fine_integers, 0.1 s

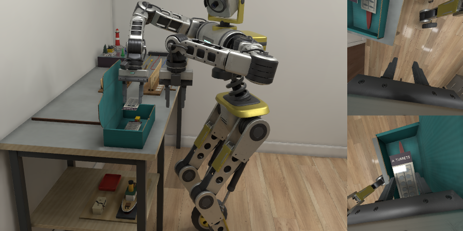R 447 75 917, 10 24 -97, 92 -40 0, 51. L 340 300 970, 0 0 -100, -95 32 0, 40. Base. Camera 711 1482 1405, -28 -89 -36, -96 29 3
44676,7541,91719,-24882,-16384,-3279,5098,33989,29998,97016,-18331,25477,19,4011,0,0,0

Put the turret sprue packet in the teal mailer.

44726,7497,89613,-24890,-16374,-3325,4954,34003,29988,97040,-18331,25479,18,4011,-11,-5,1
